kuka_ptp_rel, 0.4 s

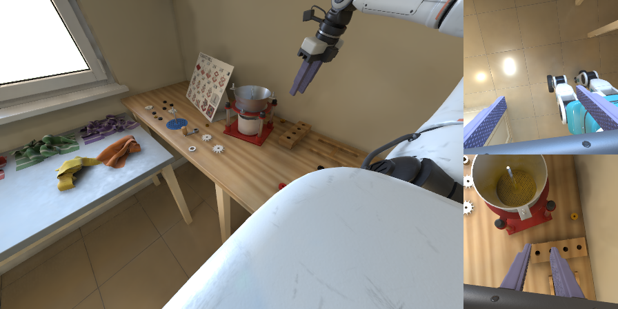R joints 19 118 -20 78 117 -81 -5, 363 -655 245, 26 -7 -96, -27 -96 0, 35. L joints 3 125 39 123 -37 98 -131, 257 270 308, 0 0 -100, 0 -100 0, 128. Torso joints 392. Base. Head -46 43. Camera 128 -60 466, 51 -52 -68, -72 -70 0

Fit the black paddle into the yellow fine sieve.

R: PTP_REL {A1 19.09, A2 6.89, A3 -23.80, A4 5.21, A5 1.92, A6 -0.90, A7 -9.73}
L: PTP_REL {A1 0.04, A2 0.14, A3 0.10, A4 -0.20, A5 0.16, A6 0.14, A7 -0.04}
SET_torso({t1 -1.2})
